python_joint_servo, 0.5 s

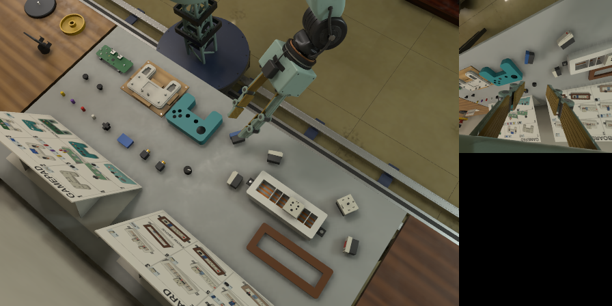R joints 23 52 109 -71 45 -17, 620 -491 153, -25 -62 -74, 87 -48 11, 63. Torso joints 228. Base. Camera 925 -902 1124, -26 30 -92, 80 60 -3
arm.servo_j([0.395, 0.915, 1.910, -1.246, 0.785, -0.292])
arm.gripper.move(0.063)
torso.move(0.228)
base.move(0.000, 0.000, 0.000)

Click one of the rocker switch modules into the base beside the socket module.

arm.servo_j([0.337, 0.925, 2.072, -1.920, 0.611, -0.187])
